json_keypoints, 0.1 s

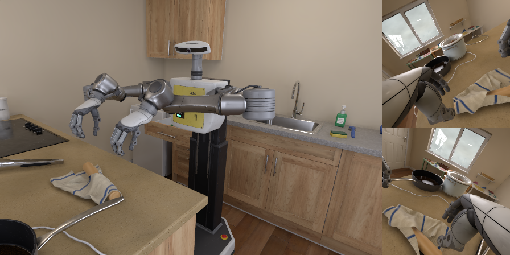R 641 -108 1100, 8 17 -98, 100 1 9, 40, tips 14 22 134, 25 79 135, 7 78 135, -12 79 131. L 636 116 1096, 9 -18 -98, -100 0 -9, 40, tips 14 -23 134, 25 -79 135, 6 -79 135, -11 -79 131. Base. Camera 1099 744 1400, -77 -57 -28, -60 80 4
{"right": {"points": [630.9, -128.8, 1217.7, 611.1, -108.3, 1097.3, 671.0, -107.9, 1102.5], "thumb": [13.9, 22.3, 134.3], "index": [25.0, 79.0, 135.1], "middle": [6.9, 78.3, 135.1], "ring": [-11.6, 79.3, 131.1]}, "left": {"points": [625.4, 137.1, 1213.9, 606.4, 116.1, 1093.5, 666.2, 116.1, 1099.0], "thumb": [14.0, -22.8, 133.9], "index": [25.1, -79.0, 135.2], "middle": [6.3, -78.9, 135.1], "ring": [-11.4, -79.4, 131.3]}, "base": [0.0, 0.0, 0.000]}

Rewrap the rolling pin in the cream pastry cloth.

{"right": {"points": [632.5, -128.7, 1209.7, 612.9, -108.2, 1089.4, 672.5, -107.8, 1094.6], "thumb": [13.9, 22.4, 134.3], "middle": [6.8, 78.3, 135.0], "ring": [-11.5, 79.7, 131.1]}, "left": {"points": [626.6, 137.5, 1206.0, 607.5, 116.4, 1085.6, 667.5, 116.4, 1091.1], "thumb": [14.0, -22.6, 133.9], "middle": [6.3, -79.2, 135.1], "ring": [-11.4, -78.9, 131.2]}}
